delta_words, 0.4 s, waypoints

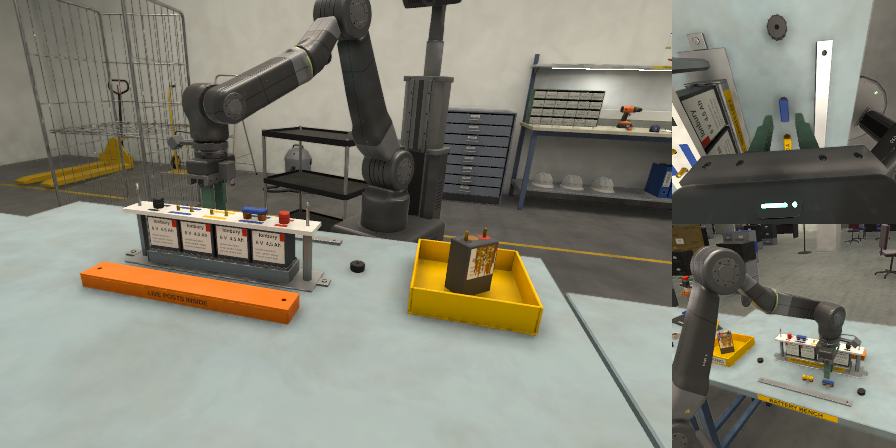R -249 258 775, 0 100 0, 25 0 97, 31. Base. Camera 321, 1 33 94, 100 -3 0

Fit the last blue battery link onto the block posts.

R down 44 tipaway 0
